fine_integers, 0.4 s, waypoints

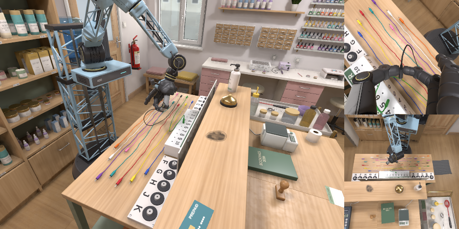R 624 -32 170, -15 -40 -90, -87 48 -7, 3, tips 0 -15 158, 30 95 176, 0 11 160, -30 102 174. Camera 1168 -727 682, -46 72 -52, 83 56 4
62383,-3216,16992,13898,-23993,3936,326,0,-1510,15785,3034,9535,17621,0,1145,16036,-3034,10174,17411

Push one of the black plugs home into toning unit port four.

62236,925,17046,17375,-19170,7494,0,0,-738,15364,3034,9503,17635,0,-152,15307,-3034,10878,16937
